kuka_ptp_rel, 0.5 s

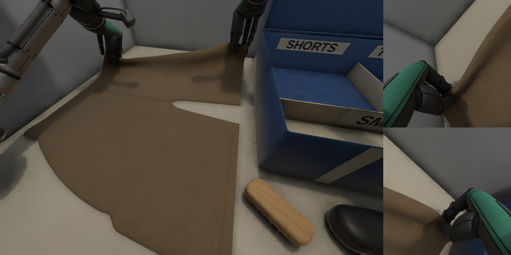R joints 146 20 -119 60 -84 61 -134, 789 -138 85, 0 0 -100, 99 -11 0, 0, tips 17 36 125, 21 52 126, 8 50 126, -12 47 122, -28 49 109. L joints 102 30 -46 69 36 -83 12, 790 263 44, 6 26 -96, -100 9 -3, 1, tips 15 -35 125, 22 -51 126, 4 -52 126, -13 -48 122, -28 -49 109. Torso joints 34. Base. Head 0 22. Camera 290 0 264, 65 0 -76, 0 -100 0

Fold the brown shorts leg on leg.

R: PTP_REL {A1 5.66, A2 1.36, A3 1.75, A4 4.33, A5 0.60, A6 5.35, A7 2.46}
R: GRIP(0.0)
L: PTP_REL {A1 1.23, A2 0.40, A3 -1.31, A4 2.56, A5 -1.44, A6 -2.10, A7 -1.47}
L: GRIP(0.0)
